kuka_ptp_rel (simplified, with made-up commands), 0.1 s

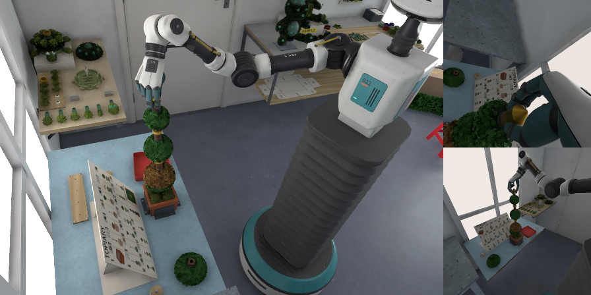R joints 68 32 58 48 -106 -45, 590 -440 563, 0 0 -100, 77 64 0, 18, tips 15 30 124, 24 62 125, 7 63 125, -10 43 56, -22 42 51. Torso joints 454. Base. Camera 1036 241 1197, -53 -46 -71, -73 68 11

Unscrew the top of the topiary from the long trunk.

PTP_REL {A1 -0.65, A2 0.16, A3 1.16, A4 -0.16, A5 0.34, A6 1.72}
GRIP(3.3)
SET_thumb({thumb_x 0.4, thumb_y -6.1, thumb_z 2.1})
SET_index({index_x 0.6, index_y 3.4, index_z 1.7})
SET_middle({middle_x 0.4, middle_y 3.1, middle_z 1.1})
